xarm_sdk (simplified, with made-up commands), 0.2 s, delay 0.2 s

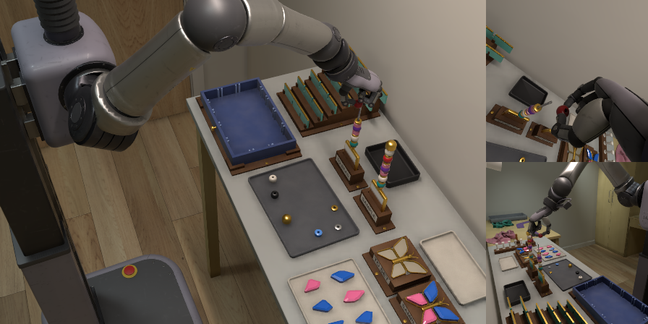R 571 -180 230, 0 0 -100, 95 -30 0, 7, tips 14 25 91, 15 50 92, 6 38 52, -8 36 47. Base. Camera -2 -937 1088, 26 61 -75, 92 -39 0
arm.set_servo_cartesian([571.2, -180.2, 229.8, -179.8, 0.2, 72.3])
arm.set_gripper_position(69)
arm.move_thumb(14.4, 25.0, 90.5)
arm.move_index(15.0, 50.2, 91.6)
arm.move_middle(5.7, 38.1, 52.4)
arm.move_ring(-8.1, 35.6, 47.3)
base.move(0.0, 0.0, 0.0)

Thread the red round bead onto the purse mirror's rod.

arm.set_servo_cartesian([586.7, -168.8, 229.8, -179.9, 0.2, 70.4])
arm.set_gripper_position(0)
arm.move_thumb(14.6, 30.9, 88.1)
arm.move_index(16.1, 43.5, 88.2)
arm.move_middle(5.8, 38.1, 52.3)
arm.move_ring(-8.1, 35.7, 47.2)
base.move(-0.1, 0.0, 0.0)
